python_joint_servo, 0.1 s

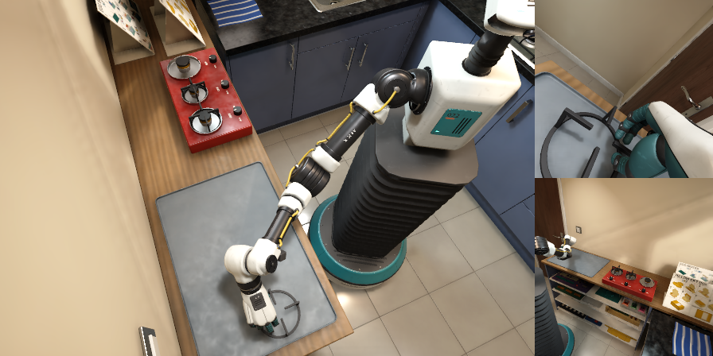R joints 40 33 60 60 -73 -50, 594 -432 973, 12 8 -99, 84 53 15, 19, tips 15 30 124, 24 64 125, 7 64 125, -10 40 66, -21 39 60. Torso joints 442. Base. Camera 694 -412 1975, -48 -8 -87, -16 99 0
arm.servo_j([0.696, 0.582, 1.050, 1.040, -1.274, -0.866])
arm.gripper.move(0.019)
arm.move_thumb(0.015, 0.030, 0.124)
arm.move_index(0.024, 0.064, 0.125)
arm.move_middle(0.007, 0.064, 0.125)
arm.move_ring(-0.010, 0.040, 0.066)
arm.move_little(-0.021, 0.039, 0.060)
torso.move(0.442)
base.move(0.000, 0.000, 0.000)

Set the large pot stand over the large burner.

arm.servo_j([0.698, 0.582, 1.047, 1.040, -1.274, -0.867])
arm.gripper.move(0.013)
arm.move_thumb(0.015, 0.034, 0.124)
arm.move_index(0.024, 0.060, 0.125)
arm.move_middle(0.007, 0.060, 0.125)
